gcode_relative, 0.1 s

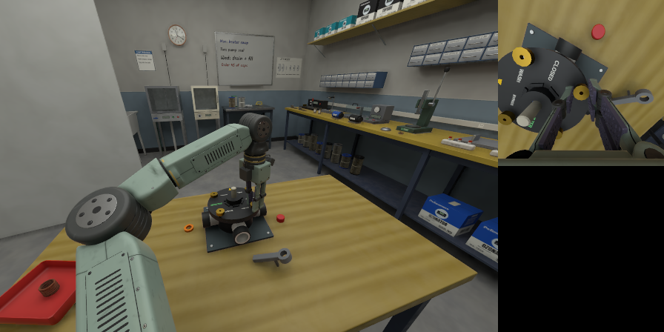R 643 -272 119, 0 0 -100, -96 -29 0, 24. Base. Camera 238 -42 468, 80 -42 -43, -46 -89 0

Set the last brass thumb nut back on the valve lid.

G91 G1 X0.0 Y-0.4 Z0.0 A0.0 B0.0 C-12.0 S18.5
